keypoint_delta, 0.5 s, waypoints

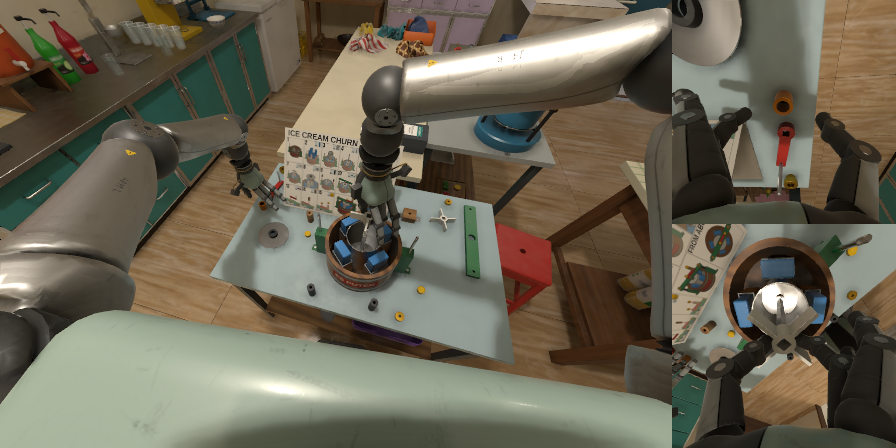R 87 471 344, 3 100 -3, 53 -4 -85, 22, tips 0 -21 144, 23 77 145, 0 18 146, -23 78 145. L -302 672 575, 4 100 -2, -92 4 40, 75, tips 0 47 145, 23 -96 134, 0 -46 147, -23 -102 129. Base. Camera 735, 0 83 56, 100 0 0

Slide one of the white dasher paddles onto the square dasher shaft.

R499508502508498486494500512t500517493i500500500m500474488r500500500 L500500500496500502504500498t500501500i500496496m500500500r500500500 B500500500
